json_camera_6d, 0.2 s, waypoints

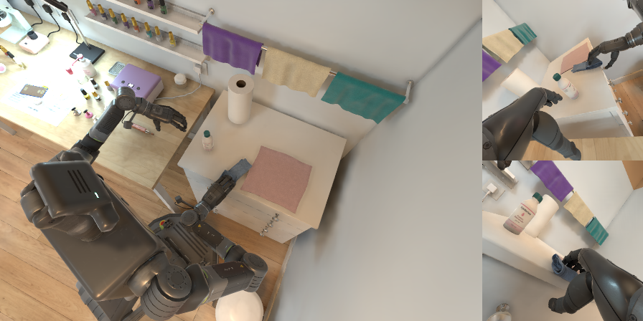R -79 110 1138, 41 -20 89, 48 -78 -40, 70, tips 15 5 125, 21 90 125, 4 90 125, -13 89 122, -28 91 108. L -303 -137 1104, 13 42 90, -99 0 14, 96, tips 15 12 123, 21 -106 124, 4 -106 125, -13 -107 122, -28 -104 102. Base. Camera 1397, 5 -41 -91
{"right": {"position": [-0.079, 0.110, 1.138], "rotation": [-0.771, -0.597, 0.223, 0.484, -0.776, -0.404], "gripper": 0.070, "thumb": [0.015, 0.005, 0.125], "index": [0.021, 0.090, 0.125], "middle": [0.004, 0.090, 0.125], "ring": [-0.013, 0.089, 0.122], "little": [-0.028, 0.091, 0.108]}, "left": {"position": [-0.303, -0.137, 1.104], "rotation": [-0.059, 0.909, -0.412, -0.990, 0.000, 0.142], "gripper": 0.096, "thumb": [0.015, 0.012, 0.123], "index": [0.021, -0.106, 0.124], "middle": [0.004, -0.106, 0.125], "ring": [-0.013, -0.107, 0.122], "little": [-0.028, -0.104, 0.102]}, "base": [0.000, 0.000, 0.000]}

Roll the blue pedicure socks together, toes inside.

{"right": {"position": [-0.079, 0.111, 1.140], "rotation": [-0.771, -0.596, 0.225, 0.487, -0.779, -0.395], "gripper": 0.066, "thumb": [0.015, 0.005, 0.124], "index": [0.021, 0.086, 0.125], "middle": [0.004, 0.087, 0.125], "ring": [-0.013, 0.088, 0.122], "little": [-0.028, 0.091, 0.108]}, "left": {"position": [-0.302, -0.137, 1.104], "rotation": [-0.059, 0.909, -0.413, -0.990, 0.000, 0.141], "gripper": 0.096, "thumb": [0.015, 0.012, 0.123], "index": [0.021, -0.106, 0.124], "middle": [0.004, -0.106, 0.125], "ring": [-0.013, -0.107, 0.122], "little": [-0.028, -0.104, 0.102]}, "base": [0.000, 0.000, 0.000]}
